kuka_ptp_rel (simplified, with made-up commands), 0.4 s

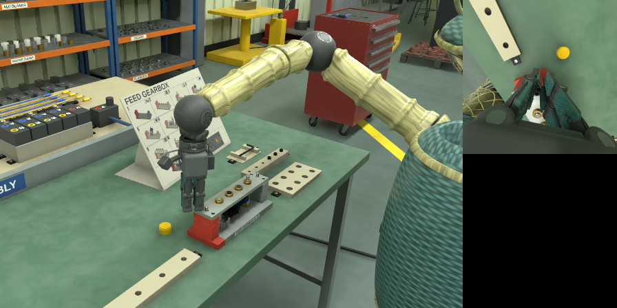R joints 118 -1 79 92 -62 -79 36, 585 299 931, 0 0 -100, 79 -62 0, 12. Torso joints 451. Base. Camera -40 1022 1527, 52 -73 -44, -80 -60 4

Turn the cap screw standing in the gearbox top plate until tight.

PTP_REL {A1 5.59, A2 -0.10, A3 -6.29, A4 0.78, A5 6.34, A6 5.17, A7 42.36}
GRIP(0.0)
